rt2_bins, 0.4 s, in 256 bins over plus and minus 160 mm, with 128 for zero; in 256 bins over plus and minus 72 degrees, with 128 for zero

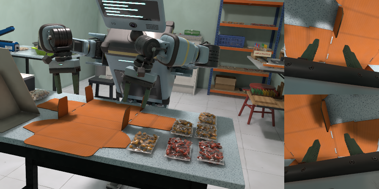R 647 -130 89, 0 15 -99, 1 -99 -15, 63. L 648 148 89, 0 -15 -99, -1 -99 15, 63. Base. Camera 1594 421 382, -93 -24 -26, -27 96 8

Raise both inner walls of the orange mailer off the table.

0 83 71 101 123 128 128 69 83 184 102 133 128 128 68 128 128 128
